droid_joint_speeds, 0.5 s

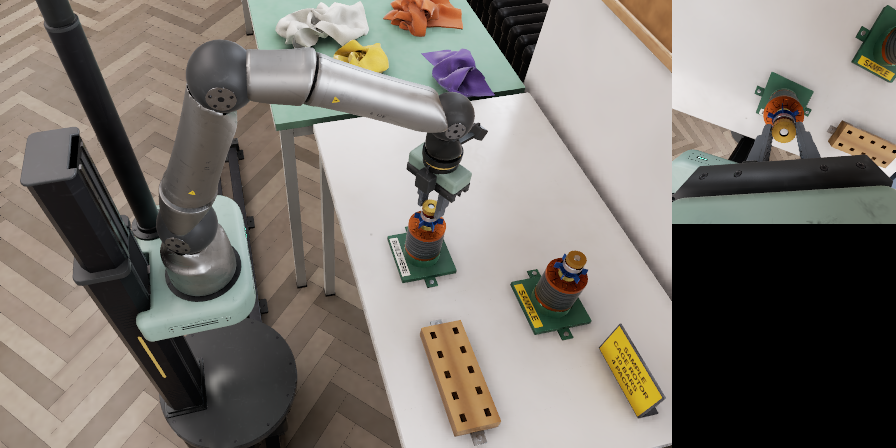R joints 24 15 16 99 -4 67 145, 508 -90 171, 0 0 -100, 47 -88 0, 32. Torso joints 440. Base. Camera 176 -701 976, 14 60 -79, 97 -23 0

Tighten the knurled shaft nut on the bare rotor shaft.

[0.00, 0.00, 0.00, 0.00, 0.00, 0.00, 0.00, 0.57, 0.000, 0.000, 0.000, 0.000]
